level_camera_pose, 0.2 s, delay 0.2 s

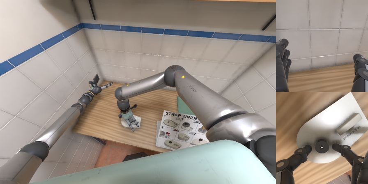R -82 707 301, 2 100 0, 65 -1 -76, 41, tips 0 -30 145, 23 100 132, 0 28 146, -23 102 129. L -296 561 589, 42 -3 91, 91 6 -42, 126, tips 0 76 145, 23 -74 147, 0 -74 147, -23 -74 147. Camera 765, 0 77 63, 100 0 0
R479677325502600500565499424041t500500500i500500500m500500500r500500500 L426640397542497591591506458126t500500500i500500500m500500500r500500500

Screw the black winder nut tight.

R480677326502600500564499423031t500505500i500503497m500495500
